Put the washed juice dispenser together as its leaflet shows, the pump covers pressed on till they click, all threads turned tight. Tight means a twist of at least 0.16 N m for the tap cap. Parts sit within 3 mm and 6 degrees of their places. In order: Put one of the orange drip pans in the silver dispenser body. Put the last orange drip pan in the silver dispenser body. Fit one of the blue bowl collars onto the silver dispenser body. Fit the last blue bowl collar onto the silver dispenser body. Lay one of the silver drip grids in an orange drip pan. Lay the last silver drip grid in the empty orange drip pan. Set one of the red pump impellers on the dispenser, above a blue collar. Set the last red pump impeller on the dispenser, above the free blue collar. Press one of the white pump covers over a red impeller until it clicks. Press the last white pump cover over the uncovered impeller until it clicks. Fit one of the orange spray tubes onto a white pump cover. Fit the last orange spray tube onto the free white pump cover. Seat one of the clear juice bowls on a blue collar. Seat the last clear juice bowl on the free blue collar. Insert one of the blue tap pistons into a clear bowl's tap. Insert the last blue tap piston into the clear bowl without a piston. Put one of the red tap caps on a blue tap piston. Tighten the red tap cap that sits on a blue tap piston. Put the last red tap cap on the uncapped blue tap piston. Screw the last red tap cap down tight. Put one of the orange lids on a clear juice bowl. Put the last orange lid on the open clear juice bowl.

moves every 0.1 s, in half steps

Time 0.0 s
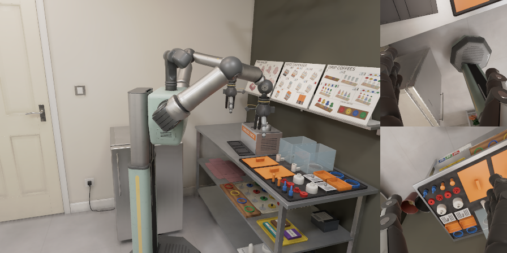C515 R599598589500600500510500600126t500425645i523574647m500574647r477574647e545514536 L572591692500600500491500400126t500576645i523426647m500426647r477426647e499505716

R498498497 L498498497
R496498498
R496500501501500502500
R494504502504498502500
R492506503505496503500
R491508505508496504500
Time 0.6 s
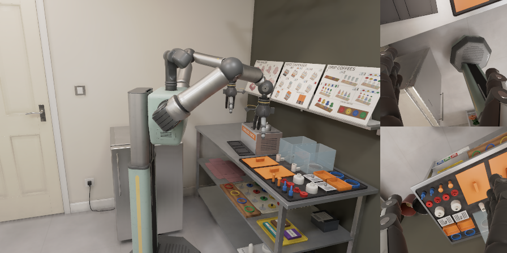C515 R598599590498600503508498600126t500425645i523574647m500574647r477574647e546515535 L572591692500600500491500400126t500576645i523426647m500426647r477426647e499505716

R488512507511496507500e515524480
R485514510513494510500e520530477
R485514510516494510500e519532475
R483514511517494509500e518534471
R482516512519494511500e519542467
